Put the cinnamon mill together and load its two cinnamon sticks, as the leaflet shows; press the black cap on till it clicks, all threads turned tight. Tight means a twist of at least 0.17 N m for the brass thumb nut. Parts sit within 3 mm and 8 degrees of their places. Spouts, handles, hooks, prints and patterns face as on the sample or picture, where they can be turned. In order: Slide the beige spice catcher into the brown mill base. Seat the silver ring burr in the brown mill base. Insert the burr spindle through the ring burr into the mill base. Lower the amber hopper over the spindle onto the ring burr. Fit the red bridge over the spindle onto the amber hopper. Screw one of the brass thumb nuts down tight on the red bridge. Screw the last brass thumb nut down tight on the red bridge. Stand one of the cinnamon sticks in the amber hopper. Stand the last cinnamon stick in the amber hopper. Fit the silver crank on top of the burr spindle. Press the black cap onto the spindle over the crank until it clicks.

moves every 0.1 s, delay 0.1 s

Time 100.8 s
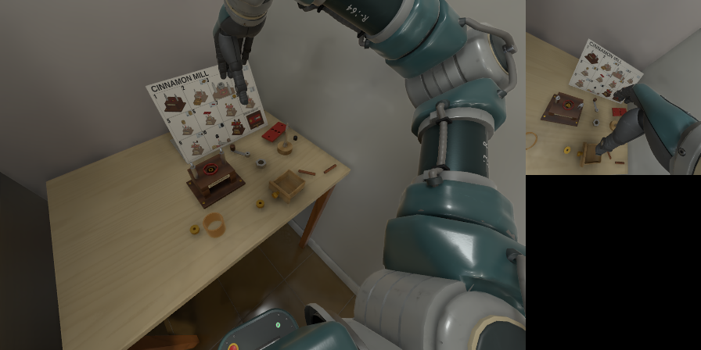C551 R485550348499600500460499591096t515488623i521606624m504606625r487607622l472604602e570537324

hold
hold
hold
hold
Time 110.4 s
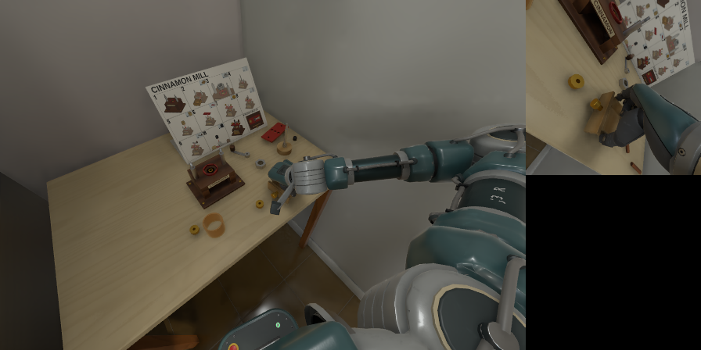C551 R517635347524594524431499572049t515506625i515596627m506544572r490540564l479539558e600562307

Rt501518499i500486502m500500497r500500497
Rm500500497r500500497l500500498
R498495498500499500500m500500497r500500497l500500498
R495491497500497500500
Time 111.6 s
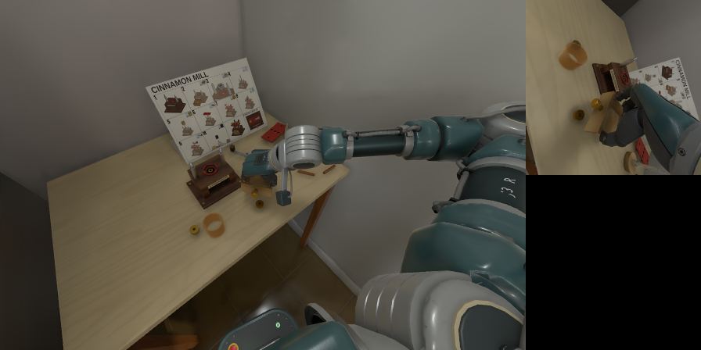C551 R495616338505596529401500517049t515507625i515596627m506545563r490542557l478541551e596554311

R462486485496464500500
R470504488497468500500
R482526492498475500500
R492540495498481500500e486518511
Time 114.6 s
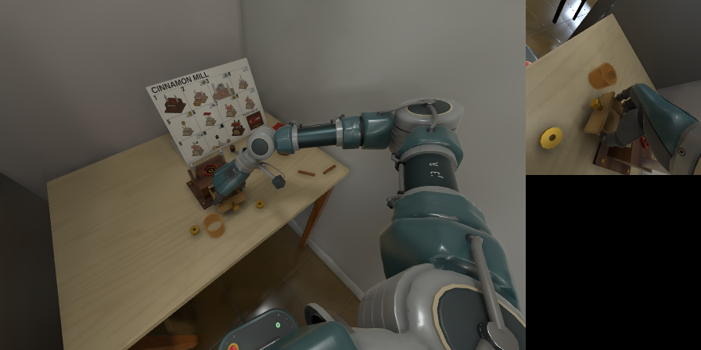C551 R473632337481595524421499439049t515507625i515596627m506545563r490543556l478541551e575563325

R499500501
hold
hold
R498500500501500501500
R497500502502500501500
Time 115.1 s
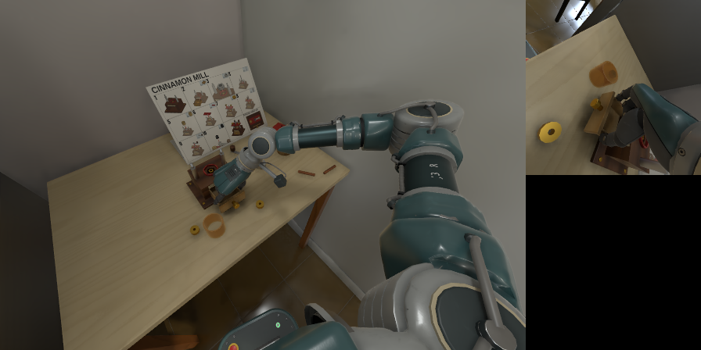C551 R473632337479595525422500437049t515507625i515596627m506545563r490543556l478541551e575563325

R494501506502500501500
R492501509502500501500e492499504
R489500511
R489499512
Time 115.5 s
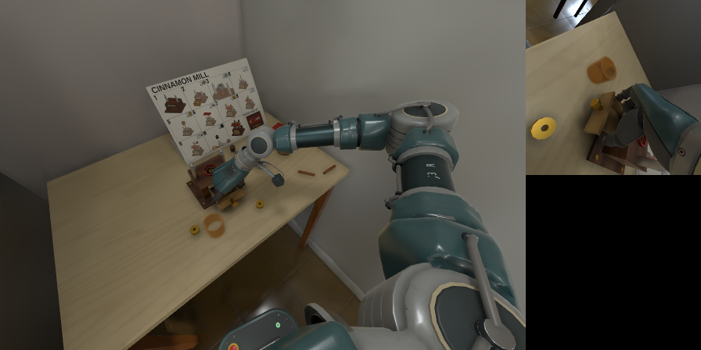C551 R471632340478594527422500437049t515507625i515596627m506545563r490543556l478541551e573563326

R490500509
R494500506
R497499502
R499499500
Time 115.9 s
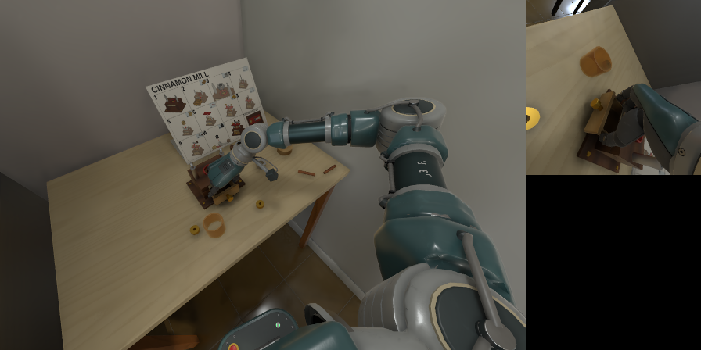C551 R467632344478593528422500437049t515507625i515596627m506545563r490543556l478541551e570563328

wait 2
Rt500509500i500493501
R499498498t499500500i500499500
R500493498t500499500i500501500
R501489495t500499500i500501500
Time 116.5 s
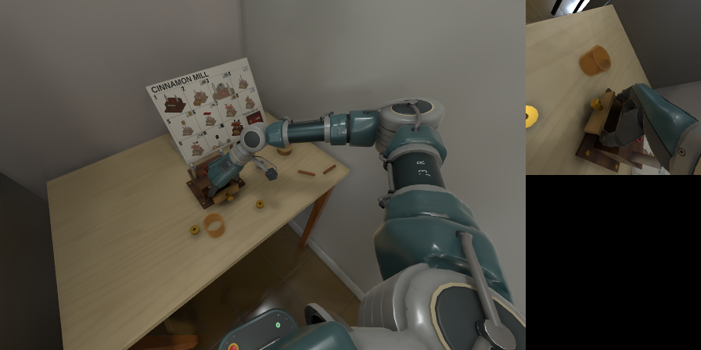C551 R467632345478593528422500437050t514506625i515596626m506545563r490543556l478541551e569563328

R502486487501500501500t500499500i500501500
R503487477
R503496471t500493500i500501500m500499505r500498504l500499502
R501506471t500492500m500498507r500499503l501498505e502496499
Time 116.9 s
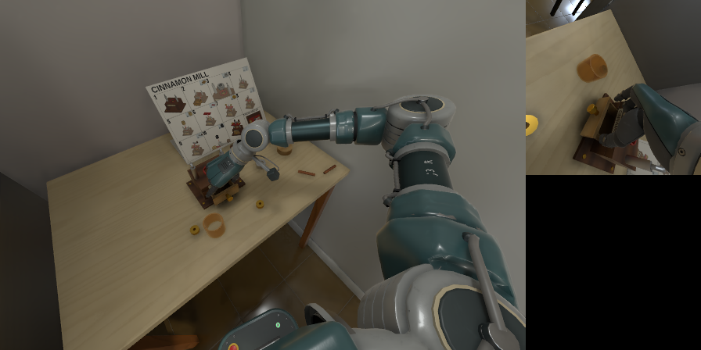C551 R468627340477593528422500437052t514504625i515598626m506545563r490543556l478541551e572561327

R495514482m500499507r500498506l500499504
R490514496t501497500i500499500m500500506r500500504
R487510508i500500499r500500504l500500502
R486503514i500501499r500500502
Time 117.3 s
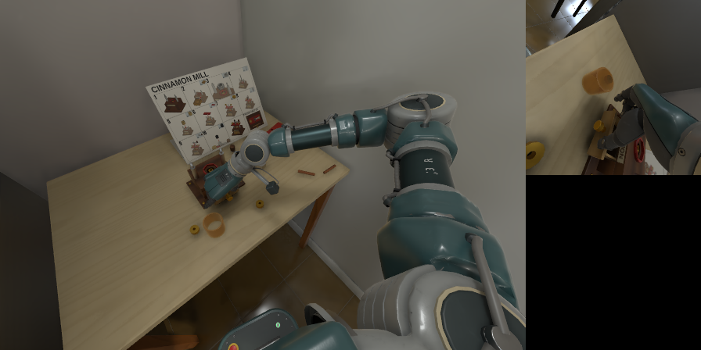C551 R466632334477593528422500437058t515496625i515595627m506543572r490541562l478540556e570561328

R487500514r500500502l501500502
R489499511
R493500506r500499501l500500502
R496500503r500499501
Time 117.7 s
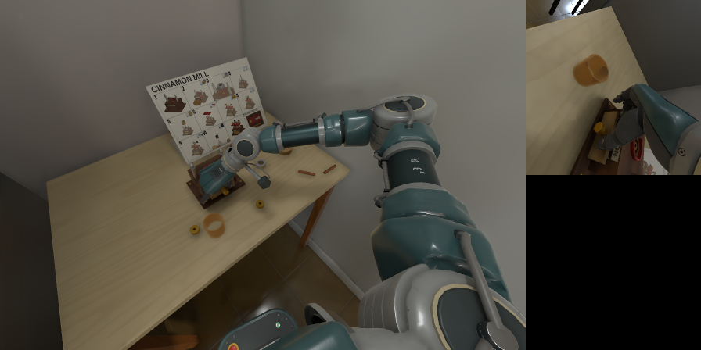C551 R461632339477593528422500437058t516496625i515593627m506543573r490541565l479540558e565563330

Rl500499501
Rt497501499
hold
Rt496501499
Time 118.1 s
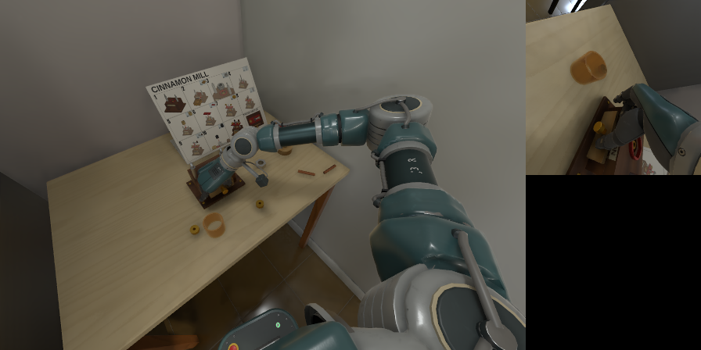C551 R461632340477593528422500438058t518496624i515593627m506543573r490540565l478539559e565563330

R499499499t496504500i500506498m500500501r500500501
R501496497t497510500i500500498
R502491495t497510501i500496499
R504482493
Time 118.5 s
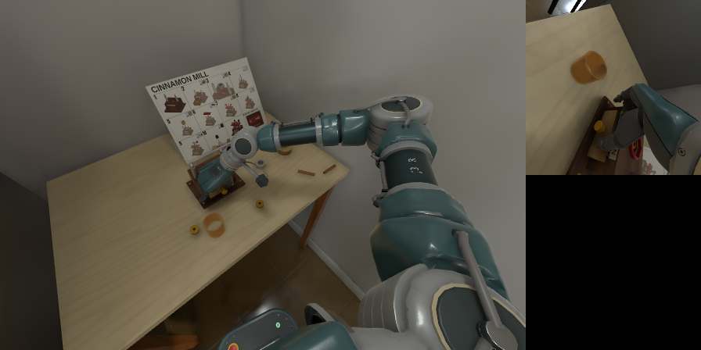C551 R461631340477593528422500438052t516502624i515593627m506543574r490540566l478539559e566562330

R505474493t499506500i500492499e509486497
R507468498499501499500t500511500i500493501m500500499r500500499
R509469505498503498500t501500500i500502500m500501500r500500499
R516478517496506497500t500499500i500499499r499500500
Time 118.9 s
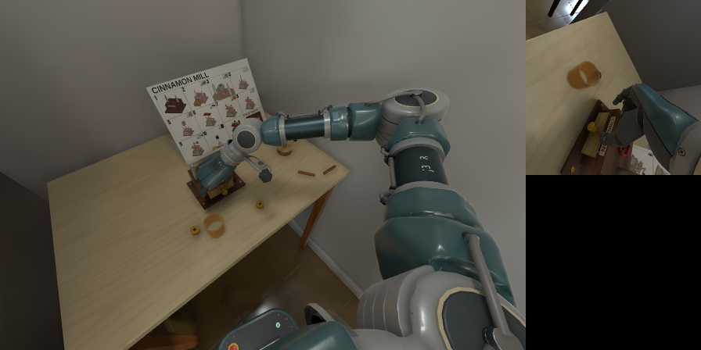C551 R464622339478593528421500438038t515512625i515585626m506543574r490540566l478539559e570558328

R524488529494508496500t501513499i501487499m500500499r500500499l501501499
R533499540491511494500t500500499i500502500m500499500r500500501l501500500e510500495
R538506547489513493500t500499500i500501500e508502496
R540509551489514494500t499493500i499504499m500500501e504504498
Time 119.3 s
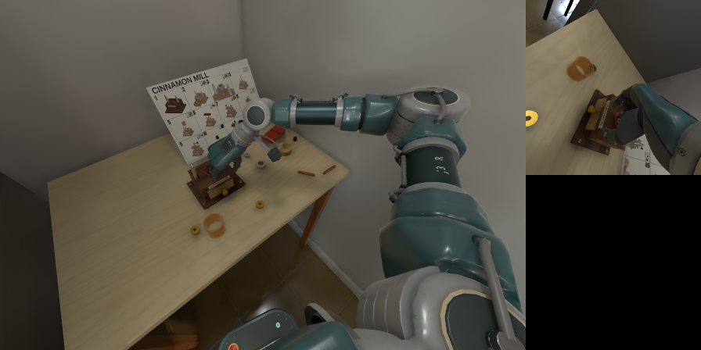C551 R475618352487597521414499449034t516514624i515583626m506543574r490540566l479539559e574556326

R541510550489514494500
R538513546489513495500t500498500i500501500
R533517539490511496500
R523519528493508497500
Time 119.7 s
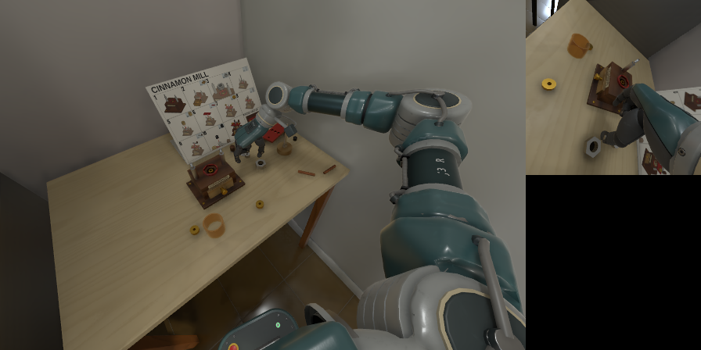C551 R491623371496600506406499466039t515510624i515584625m506543575r490540566l479539559e573560327

R514518517496506498500
R506514507
R502508501
R500504499
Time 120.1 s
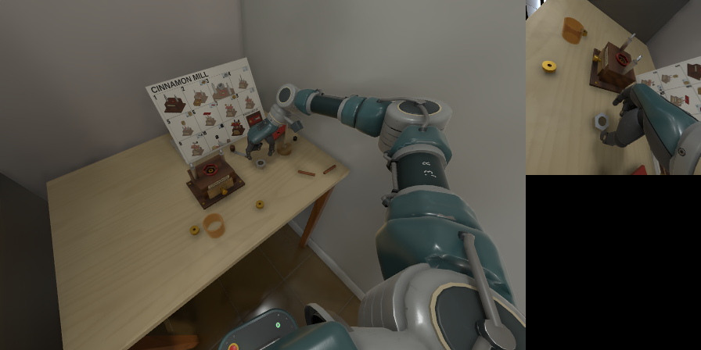C551 R497629378499600500404499473040t515509624i515584625m506543575r490540566l479539559e571563327

R499503498
hold
hold
hold
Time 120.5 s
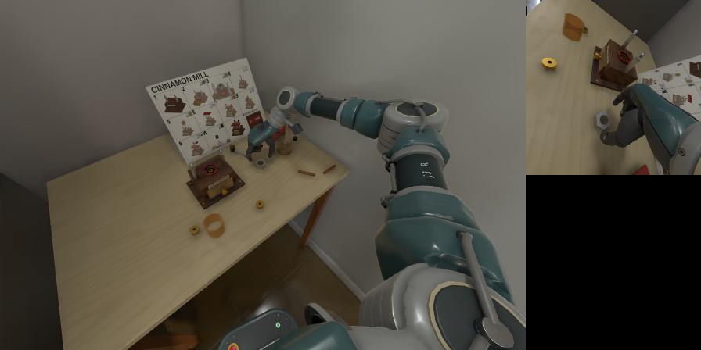C551 R497631378499600500404499472040t515509624i515584625m506543575r490540566l479539559e571564327

R500502499t500505500i500495500
R500507499
R500513499t500505500i500495500e495503502
R500516499t500504500i500495500
